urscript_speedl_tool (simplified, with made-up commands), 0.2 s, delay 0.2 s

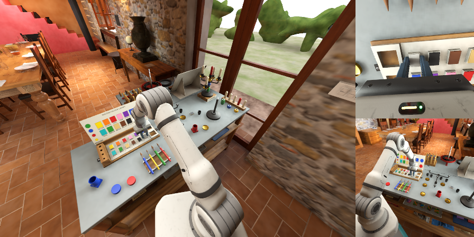R -248 708 564, 0 100 0, -79 0 -62, 25. Base. Camera 744, 0 68 73, 100 0 0

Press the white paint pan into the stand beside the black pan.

speedl(in_tool([0.000, 0.000, 0.000, 0.00, 0.00, 0.00]), a=5)
rq_move(163)
set_base([0.000, 0.000, 0.00])
